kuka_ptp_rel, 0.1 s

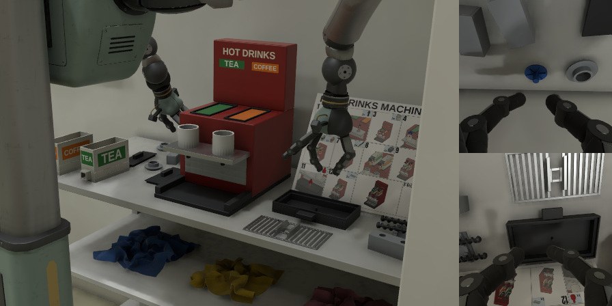R joints 99 48 -125 95 -60 5 43, 524 -319 149, -2 3 -100, -6 100 3, 25, tips 0 -22 145, 23 103 129, 0 21 146, -23 103 129. L joints 82 39 -117 73 -36 -15 35, 707 315 95, 46 3 -88, -2 100 2, 22, tips 0 21 145, 23 -100 131, 0 -19 146, -23 -103 129. Torso joints 842. Base. Camera -630 -861 576, 77 56 -30, 59 -81 2

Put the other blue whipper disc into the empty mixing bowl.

R: GRIP(24.8)
L: PTP_REL {A1 -1.35, A2 -1.75, A3 0.12, A4 -3.48, A5 0.72, A6 0.66, A7 -0.18}
L: GRIP(22.2)
